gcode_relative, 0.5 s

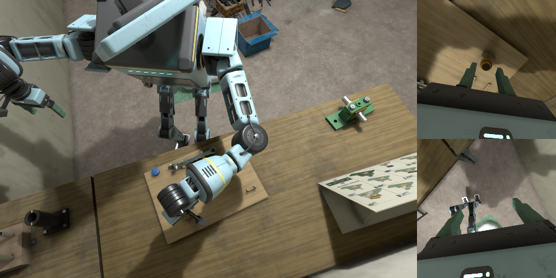R 353 -356 247, 0 0 -100, 0 -100 0, 110. L 604 188 87, 1 0 -100, 79 -62 1, 44. Base. Camera 705 358 973, -40 -14 -91, -16 98 -8

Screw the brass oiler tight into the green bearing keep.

T2 G91 G1 X-0.8 Y-2.5 Z-23.9
